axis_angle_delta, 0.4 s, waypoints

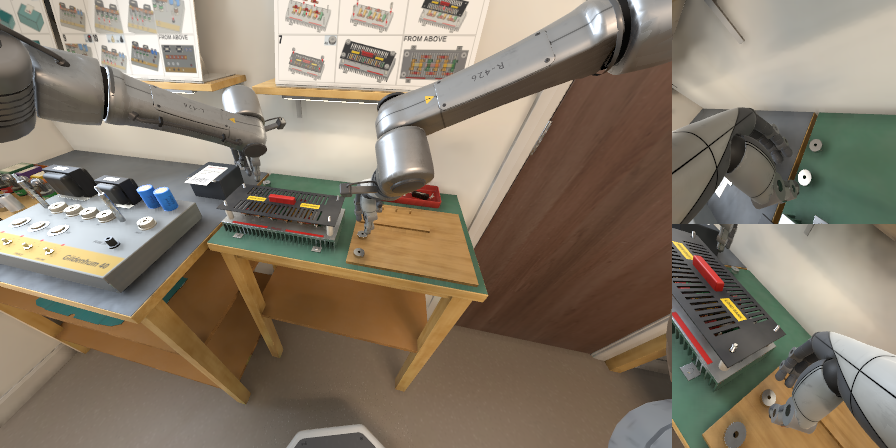R 550 -112 66, 0 1 -100, 100 4 0, 32, tips 15 27 134, 26 75 135, 7 75 135, -11 44 71. L 793 195 82, -1 0 -100, -85 -52 1, 32, tips 15 -26 134, 25 -75 136, 7 -75 135, -11 -43 71. Base. Head -5 41. Camera 141 -7 421, 75 -6 -65, -8 -100 0

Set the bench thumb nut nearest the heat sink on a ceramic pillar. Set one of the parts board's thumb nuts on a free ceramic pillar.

right position: 0.0 0.0 0.0; rotation: -0.32 0.02 -0.95 0.6; gripper: 3.2; thumb: 0.0 0.0 0.0; index: -0.1 -0.1 0.0; middle: 0.0 0.1 0.0; ring: 0.0 0.0 0.0
left position: 0.0 0.1 -2.5; rotation: 0.47 -0.82 0.34 0.5; gripper: 3.2; thumb: 0.0 0.0 0.0; ring: 0.0 0.0 0.0
base: 0.0 0.0 0.0
